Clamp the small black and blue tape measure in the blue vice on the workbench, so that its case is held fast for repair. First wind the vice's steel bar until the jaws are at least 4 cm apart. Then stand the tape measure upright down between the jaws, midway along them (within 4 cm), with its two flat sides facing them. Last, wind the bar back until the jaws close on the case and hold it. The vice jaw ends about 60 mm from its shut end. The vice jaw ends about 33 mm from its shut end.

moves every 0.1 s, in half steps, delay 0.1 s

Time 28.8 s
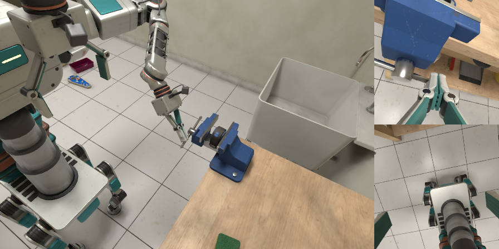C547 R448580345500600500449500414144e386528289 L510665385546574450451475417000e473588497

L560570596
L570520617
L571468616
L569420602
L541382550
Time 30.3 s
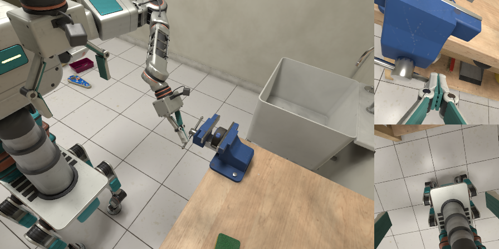C547 R448581345500600500449500414144e386527289 L511665384546574450451475417000e473589497

L564566601
L571512616
L572462619
L564414594
L540376544
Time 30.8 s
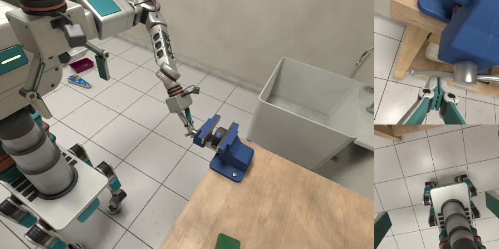C547 R448580344500600500449500414144e386528289 L522672403544574450450474418000e465593507

L509366490
L484370441
L464404406e544468460
Re501496498 L443462387e568466435
L439518386
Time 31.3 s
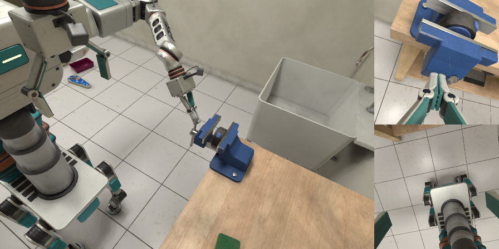C547 R449580345500600500449500414144e386527289 L520651398545575452451475416000e462589509

L446568398
L468608437
L495630482
L523626530
L547604573
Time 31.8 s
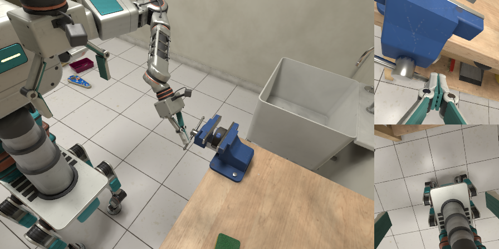C547 R448581345500600500449500414144e386527289 L513666384546574450451475417000e474590496

L565556604
L572504619
L571454616
L563406589
L534376535
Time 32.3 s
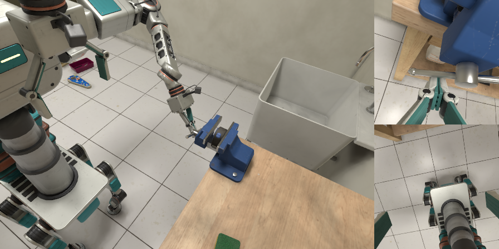C547 R448580345500600500449500414144e386527289 L524671403544574450450474417000e465592506

L506364484
L482374437
Re499500502 L462408402e546468456
L443470387e565472435
L437524385e574480419
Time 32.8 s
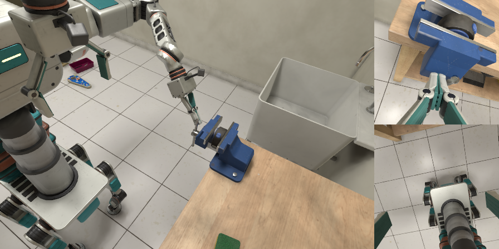C547 R449581345500600500449500414144e386527289 L521651396545575451451475416000e463588508

L448572405
L470612441
L498628492
L526626537
L549596577
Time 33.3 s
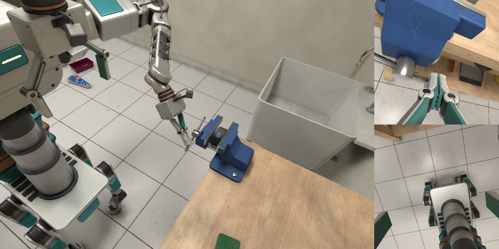C547 R448580345500600500449500414144e386527289 L514667383545574450450475417000e475589495

L567550608
L573498617
L573448617
L559402581
L532370531
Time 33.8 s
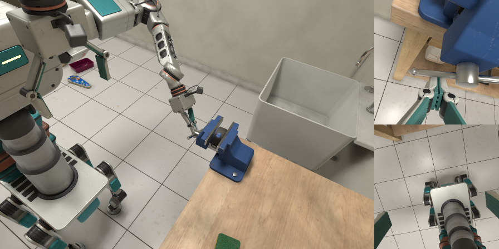C547 R448581345500600500449500414144e386528289 L525671402544574449450473418000e466592506

L503366478e494476508
L480374433e520468477
L461414401e547464452
L440478385e567468429
L441532388
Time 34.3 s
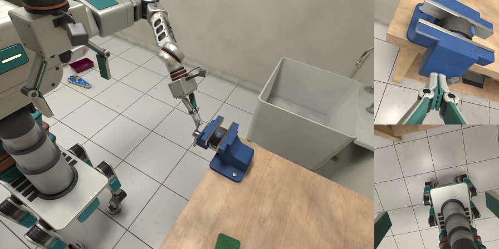C547 R448581345500600500449500414144e386527289 L522651395545575451451475416000e465587507

L450578406
L474612446
L502630494
L531620543
L555594583
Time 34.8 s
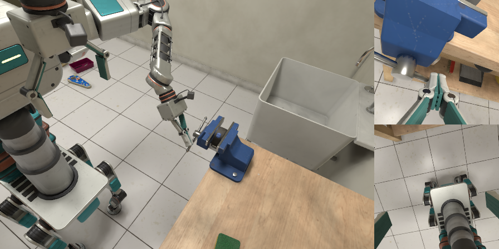C547 R448580345500600500449500414144e386527289 L516668383546574450450475417000e476589494

L567544608
L572492619
L567468608
L550464570
hold
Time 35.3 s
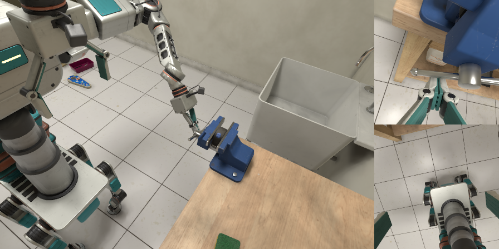C547 R448581345500600500449500414144e386527289 L527672402544574450450474417000e467592505

hold
R499500497
hold
hold
L506496502
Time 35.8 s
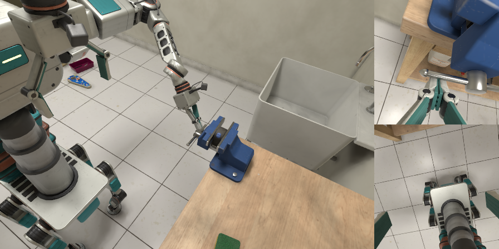C547 R448581345500600500449500414144e386527289 L528671403545574450450474417000e465591507

L505492503
L507488504
L508484506
L510484507
L510482507
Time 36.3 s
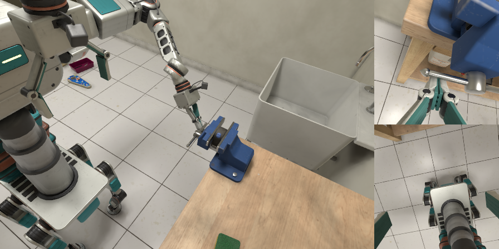C547 R448581344500600500449500414144e386527289 L529669404545574450450474417000e464591507

L510482507
L508480506
L508480506
L507480504
L507480504
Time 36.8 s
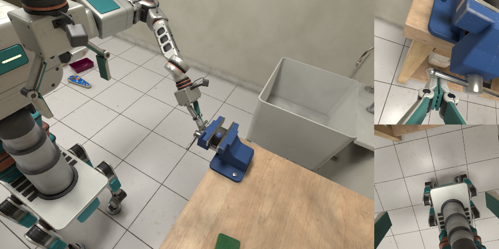C547 R448581344500600500449500414144e386527289 L529667405545574450450474417000e463591508

L506480502
L506480502
L504478501
L504478501
L504478501
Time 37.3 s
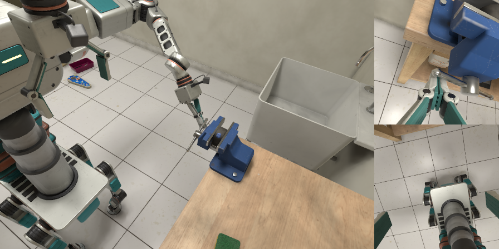C547 R448581345500600500449500414144e386527289 L530664405545574450450474417000e462591509

L504478498
L504476498
L502476497
L502474497
L503474495
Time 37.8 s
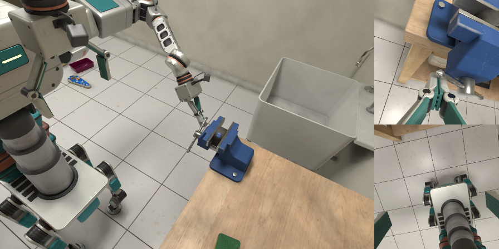C547 R448581345500600500449500414144e386527289 L530661405545575451451475417000e462590509

L502474494
L502472494
L501470491
L500468490
L499466487
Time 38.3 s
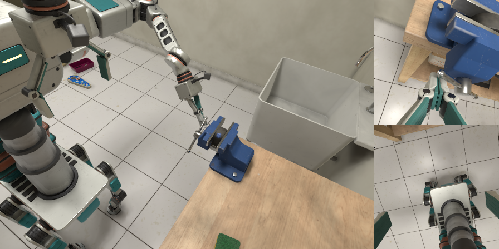C547 R449581345500600500449500414144e386527289 L529659405544575451451475416000e462590510

L499464487
L498500499500500500500
hold
hold
hold
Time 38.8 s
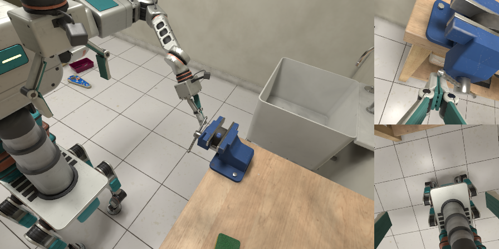C547 R448580345500600500449500414144e386527289 L529659405544576452452475416000e462590509

hold
hold
L495502504
L487506513
L464492531
L444468551500500500540
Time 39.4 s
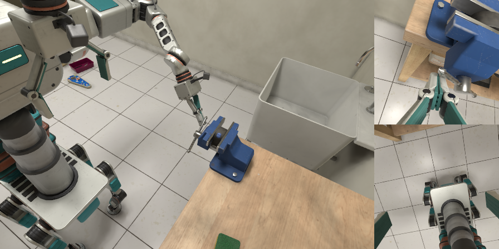C547 R449581344500600500449500414144e386527289 L528660406544576452452475416000e461590510

L435430557500500500540
L438402552500500500540
L454386539500500500540
L468388526500502500540
L481420514500502500540
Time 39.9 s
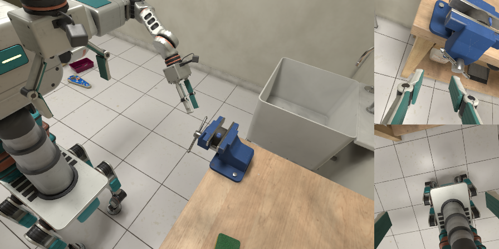C547 R448581344500600500449500414144e386527289 L517646416545575452452475416054e446594521

L491456506502502501540
L496486502502500501540
L500496500500500500535
hold
hold
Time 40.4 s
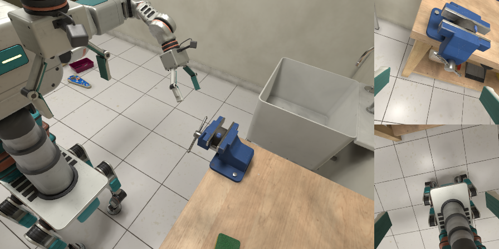C547 R448581344500600500449500414144e386527289 L514636418544576452451475416143e443594522

hold
hold
hold
hold
hold
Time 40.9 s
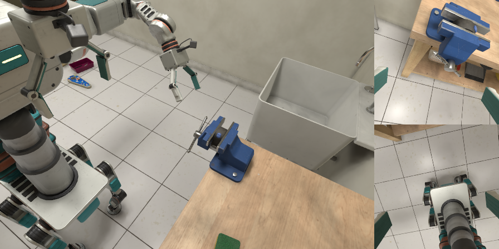C547 R448581345500600500449500414144e386527289 L514636418544575452451475416144e443594522

hold
hold
hold
hold
hold
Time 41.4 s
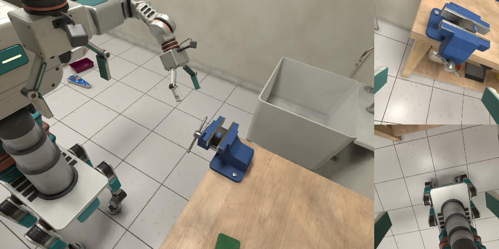C547 R448581345500600500449500414144e386527289 L514636418544575452451475416144e443594522

done
